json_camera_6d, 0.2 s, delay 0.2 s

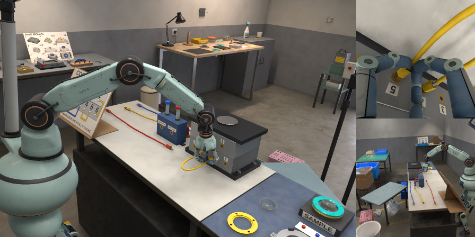R 126 195 1343, 5 84 54, -77 -31 56, 3, tips 0 -16 134, 3 3 132, -6 6 132. Base. Camera 1612, 7 -91 -40
{"arm": {"position": [0.126, 0.195, 1.343], "rotation": [-0.635, 0.443, -0.633, -0.771, -0.306, 0.559], "gripper": 0.003, "thumb": [0.000, -0.016, 0.134], "index": [0.003, 0.003, 0.132], "middle": [-0.006, 0.006, 0.132]}, "base": [0.000, 0.000, 0.000]}

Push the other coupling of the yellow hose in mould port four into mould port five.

{"arm": {"position": [0.138, 0.191, 1.353], "rotation": [-0.625, 0.436, -0.647, -0.779, -0.303, 0.549], "gripper": 0.016, "thumb": [0.000, 0.007, 0.116], "index": [-0.021, -0.012, 0.104], "middle": [0.016, -0.009, 0.107]}, "base": [0.000, 0.000, -0.001]}
